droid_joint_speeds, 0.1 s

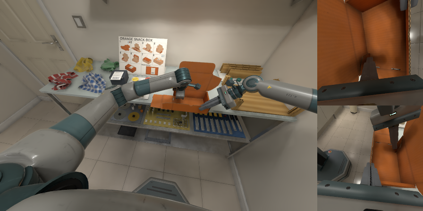R joints 87 54 -99 102 -59 52 -58, 590 -170 903, -2 66 -75, 100 3 0, 2. L joints 68 11 -70 95 -139 96 -17, 697 -34 885, 48 -4 -88, -88 -3 -48, 0. Torso joints 669. Base. Head 10 48. Camera 133 11 1392, 66 12 -75, 17 -98 0

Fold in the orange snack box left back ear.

[0.00, 0.00, 0.00, 0.00, 0.00, 0.00, 0.00, 1.00, 0.00, 0.00, 0.00, 0.00, 0.00, 0.00, 0.00, 1.00, 0.000, 0.000, 0.000, 0.00, 0.00, 0.00]
